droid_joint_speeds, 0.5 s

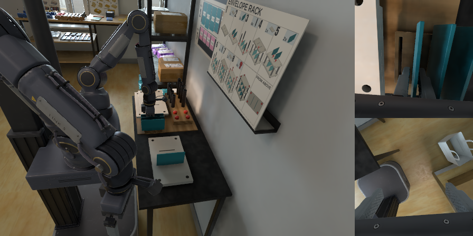R joints 16 -11 -30 121 -23 56 -17, 209 -451 241, 0 0 -100, -33 -95 0, 110. L joints -13 43 -18 130 -43 12 42, 333 196 44, 0 0 -100, 1 -100 0, 14. Torso joints 517. Base. Camera 250 -751 772, 21 78 -59, 98 -19 9

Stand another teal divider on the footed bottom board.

[0.00, 0.00, 0.00, 0.00, 0.00, 0.00, 0.00, 0.00, 0.00, 0.01, 0.00, 0.00, 0.00, 0.00, 0.00, 1.00, 0.000, 0.000, 0.000, 0.000]
